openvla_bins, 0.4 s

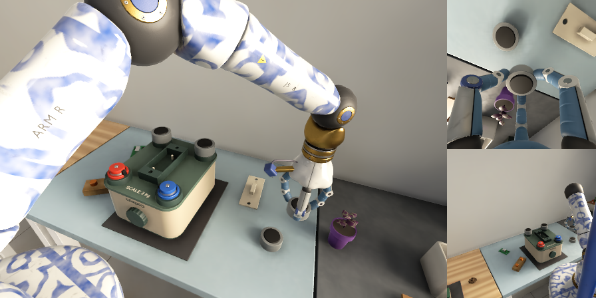R 180 133 535, -4 82 57, 40 -51 76, 46, tips 0 -31 146, 26 15 145, -27 15 146. Base. Camera 495, 5 -82 -57

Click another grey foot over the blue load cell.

86 82 92 127 157 148 56 128 128 128 128 128 128 128 128 128 128 128 128
